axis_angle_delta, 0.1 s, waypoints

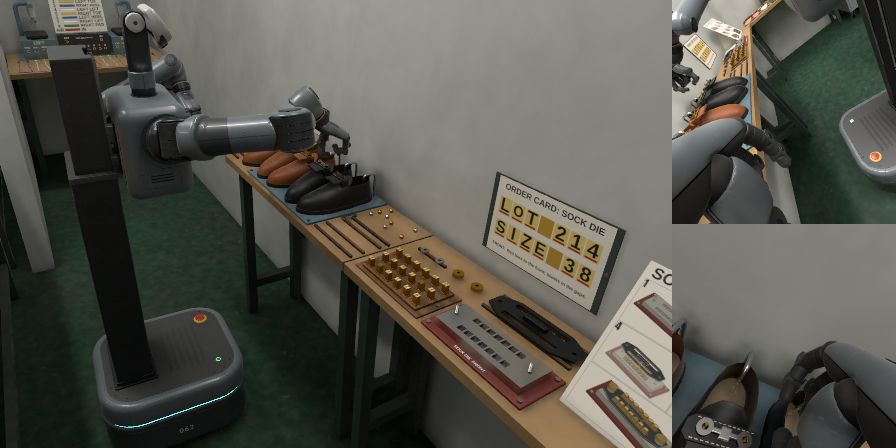R 580 -89 903, 1 7 -100, 99 -16 0, 12, tips 17 26 107, 26 66 109, 6 44 75, -13 40 66. L 250 441 876, 2 0 -100, -21 98 -1, 45, tips 17 -4 124, 27 -88 125, 6 -44 75, -13 -40 66. Base. Camera -139 -1425 1485, 42 77 -48, 88 -47 3

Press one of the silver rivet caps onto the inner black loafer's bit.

right position: 0.9 -5.2 -0.8; rotation: 0.69 -0.03 0.72 2.3; gripper: 1.3; thumb: 0.0 -0.1 0.0; index: 0.0 0.0 0.0; middle: 0.0 0.0 0.0; ring: 0.0 0.0 0.0
left position: 0.0 0.0 -0.1; rotation: -0.76 -0.53 -0.38 0.3; gripper: 4.5; thumb: 0.0 0.0 0.0; index: 0.0 0.0 0.0; middle: 0.0 0.0 0.0; ring: 0.0 0.0 0.0
base: 0.0 0.0 0.0
